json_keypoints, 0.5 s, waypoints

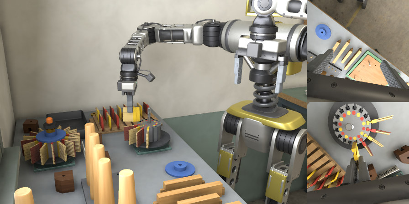R 404 -338 154, -1 0 -100, 72 69 -1, 6. L 369 164 352, 0 0 -100, 0 100 0, 110. Base. Camera 1144 577 585, -65 -69 -32, -73 69 0
{"right": {"points": [404.2, -338.0, 274.3, 394.2, -347.5, 154.4, 412.9, -329.4, 154.2]}, "left": {"points": [369.0, 164.0, 472.0, 369.1, 229.0, 352.0, 369.2, 99.0, 352.0]}, "base": [0.0, 0.0, 0.000]}

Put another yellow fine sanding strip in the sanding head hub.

{"right": {"points": [404.9, -337.2, 265.0, 397.1, -344.4, 145.0, 411.6, -330.6, 144.9]}, "left": {"points": [369.0, 164.1, 471.9, 369.0, 229.1, 351.9, 369.2, 99.1, 352.0]}, "base": [0.0, 0.1, 0.000]}
